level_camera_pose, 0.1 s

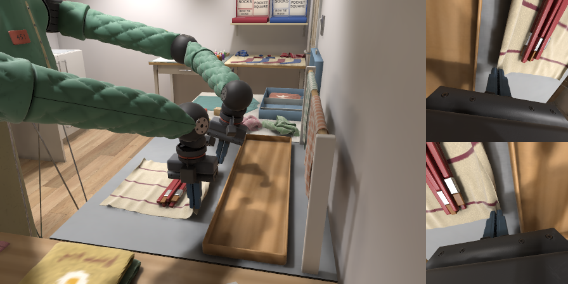R -49 453 718, 3 100 -1, 97 -3 -25, 3. L 16 446 956, -24 97 5, -94 -24 24, 2. Base. Camera 494, 0 38 93, 100 1 0
R488613429503600499597497475003 L504612489476597505406476524002 B500500500

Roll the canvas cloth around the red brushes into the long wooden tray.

R486610430505600499597494475003 L502609489482598503405482525005
